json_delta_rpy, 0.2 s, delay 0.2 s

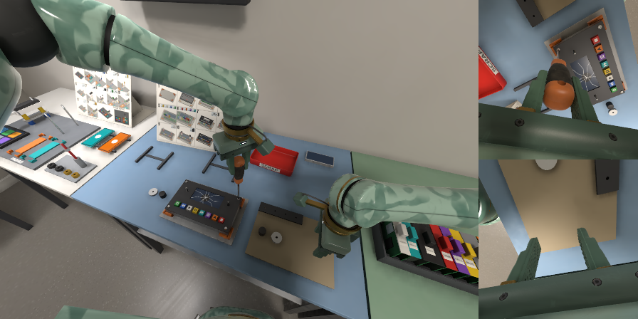R 317 -185 96, -1 0 -100, 97 -25 -1, 52. L 453 41 210, 0 0 -100, -55 84 0, 31. Base. Camera 141 8 569, 69 7 -72, 10 -100 0

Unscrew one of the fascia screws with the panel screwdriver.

{"left": {"position": {"x": 0.3, "y": 0.1, "z": 0.1}, "rotation": {"roll": 0.2, "pitch": -0.5, "yaw": -24.7}, "grip": 0.00}}
